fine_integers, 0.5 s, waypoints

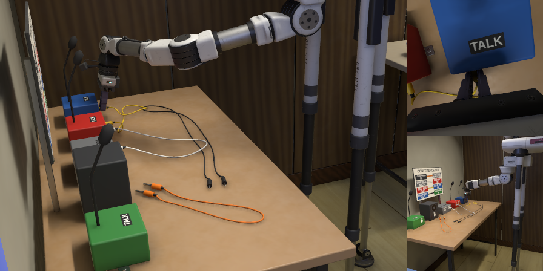R 829 -370 48, 26 1 -96, 0 -100 -1, 11. Base. Camera 983 1430 703, -25 -88 -41, -95 30 -5
82874,-37038,4818,-31071,52,-4159,1113,0,0,0

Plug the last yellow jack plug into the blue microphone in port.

82911,-36953,4819,-30979,75,-4050,2899,-33,8,-2
